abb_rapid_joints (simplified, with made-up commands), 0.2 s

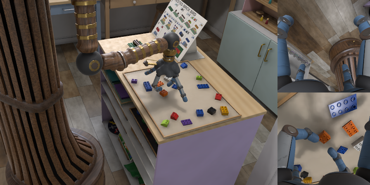R joints -20 -18 52 107 14 -96 -7, 341 -523 832, 0 0 -100, 93 -38 0, 41, tips 0 -30 162, 144 0 160, 0 30 163, -146 0 157. L joints -32 24 105 68 -26 -64 85, 429 492 641, 0 0 -100, 85 -53 0, 195, tips 0 110 179, 110 0 179, 0 -110 179, -110 0 179. Torso joints 571. Base. Camera -848 -930 1787, 71 33 -62, 46 -89 5
T_ROB_R: MoveAbsJ [-19.6,-18.1,51.9,107.0,14.2,-95.5,-7.3], v10, fine, tool0;
T_ROB_R: g_MoveTo 40.6;
T_ROB_R: Set_thumb [0.0,-30.0,162.3];
T_ROB_R: Set_index [143.8,0.0,159.6];
T_ROB_R: Set_middle [-0.5,30.2,162.5];
T_ROB_R: Set_ring [-146.4,0.0,157.0];
T_ROB_L: MoveAbsJ [-31.7,24.0,104.9,68.4,-25.8,-64.3,85.2], v10, fine, tool0;
T_ROB_L: g_MoveTo 195.4;
T_ROB_L: Set_thumb [0.0,109.7,178.9];
T_ROB_L: Set_index [109.8,0.0,178.8];
T_ROB_L: Set_middle [0.0,-109.8,178.8];
T_ROB_L: Set_ring [-109.8,0.0,178.8];
Set_torso [571.5];
Set_base [0.0,0.0,0.0];

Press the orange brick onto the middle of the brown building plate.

T_ROB_R: MoveAbsJ [-19.6,-18.1,51.6,107.1,14.2,-95.6,-7.0], v10, fine, tool0;
T_ROB_R: g_MoveTo 41.0;
T_ROB_R: Set_thumb [0.0,-30.1,162.4];
T_ROB_R: Set_index [147.0,0.0,156.4];
T_ROB_R: Set_middle [-0.4,29.8,162.3];
T_ROB_R: Set_ring [-146.5,0.0,156.9];
Set_base [0.0,0.1,0.0];
